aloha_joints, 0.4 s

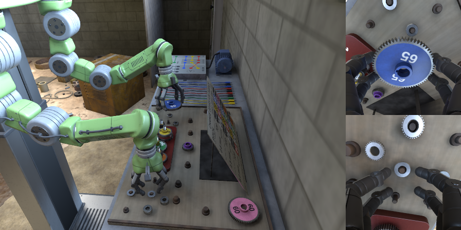R joints 5 -17 74 47 133 130 -66, 495 -232 35, 0 0 -100, -97 -25 0, 37, tips 19 -26 147, 18 26 147, -18 26 147, -18 -26 147. L joints 6 -13 65 67 129 147 -13, 517 206 109, 13 -13 -98, 67 74 0, 83, tips 19 50 147, 18 -50 147, -18 -49 147, -18 50 147. Torso joints 740. Base. Camera 653 -767 656, -11 84 -53, 99 11 -4
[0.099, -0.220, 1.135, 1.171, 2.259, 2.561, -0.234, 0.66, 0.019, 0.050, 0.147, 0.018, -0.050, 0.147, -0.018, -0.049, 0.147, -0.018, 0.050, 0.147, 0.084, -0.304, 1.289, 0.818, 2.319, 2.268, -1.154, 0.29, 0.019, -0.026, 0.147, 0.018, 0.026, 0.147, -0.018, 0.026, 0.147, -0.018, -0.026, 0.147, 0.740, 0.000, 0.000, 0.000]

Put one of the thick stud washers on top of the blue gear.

[-0.114, -0.229, 1.261, 1.031, 2.241, 2.619, -0.578, 0.55, 0.017, 0.019, 0.143, 0.021, -0.004, 0.137, -0.015, -0.003, 0.136, -0.015, 0.003, 0.137, 0.084, -0.302, 1.261, 0.829, 2.339, 2.237, -1.134, 0.18, 0.019, -0.018, 0.147, 0.018, 0.019, 0.147, -0.018, 0.018, 0.147, -0.018, -0.019, 0.147, 0.740, 0.000, 0.000, 0.000]
